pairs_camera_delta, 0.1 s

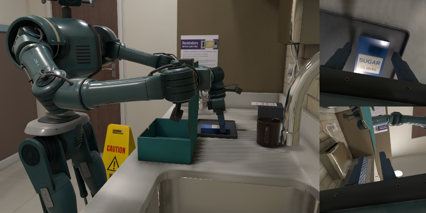R 84 -86 744, 22 -21 95, -97 -2 22, 28. L 254 80 1131, 19 97 16, -21 20 -96, 82. Base. Camera 336, 0 -98 -20

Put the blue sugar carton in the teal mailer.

R: position x=+0 y=+0 z=+0 | L: position x=-1 y=+12 z=+2 rotation rx=+0.0 ry=+0.1 rz=-0.1 | base forward=+0 left=+0 turn_left=+0.0
